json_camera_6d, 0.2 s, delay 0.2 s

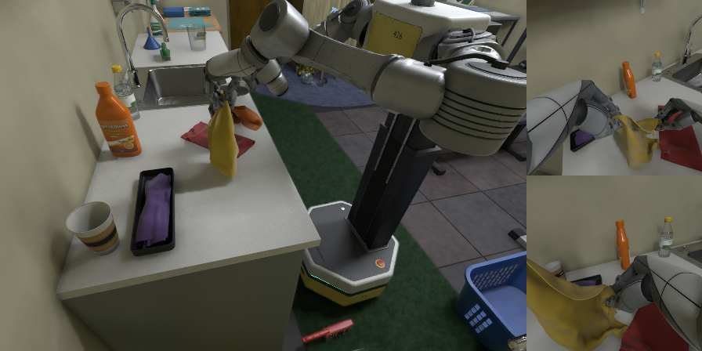R -141 -176 861, -21 98 -6, -97 -20 10, 0, tips 17 42 135, 27 52 135, 8 54 137, -11 52 131. L -101 -200 682, -14 48 87, 99 5 13, 0, tips 18 -47 133, 26 -60 136, 6 -57 134, -11 -54 132. Base. Camera 1505, 3 -75 -66
{"right": {"position": [-0.141, -0.176, 0.861], "rotation": [-0.088, -0.080, -0.993, -0.974, -0.202, 0.103], "gripper": 0.000, "thumb": [0.017, 0.042, 0.135], "index": [0.027, 0.052, 0.135], "middle": [0.008, 0.054, 0.137], "ring": [-0.011, 0.052, 0.131]}, "left": {"position": [-0.101, -0.200, 0.682], "rotation": [-0.022, -0.879, 0.477, 0.990, 0.046, 0.132], "gripper": 0.000, "thumb": [0.018, -0.047, 0.133], "index": [0.026, -0.060, 0.136], "middle": [0.006, -0.057, 0.134], "ring": [-0.011, -0.054, 0.132]}, "base": [0.000, 0.000, 0.000]}

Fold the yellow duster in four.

{"right": {"position": [-0.131, -0.203, 0.846], "rotation": [0.082, 0.022, -0.996, -0.996, -0.043, -0.083], "gripper": 0.000, "thumb": [0.020, 0.067, 0.126], "index": [0.022, 0.040, 0.130], "middle": [0.006, 0.045, 0.132], "ring": [-0.011, 0.052, 0.131]}, "left": {"position": [-0.080, -0.180, 0.671], "rotation": [-0.024, -0.893, 0.449, 0.991, 0.040, 0.132], "gripper": 0.000, "thumb": [0.019, -0.063, 0.126], "index": [0.023, -0.048, 0.131], "middle": [0.007, -0.054, 0.133], "ring": [-0.011, -0.054, 0.132]}, "base": [0.000, 0.000, 0.000]}
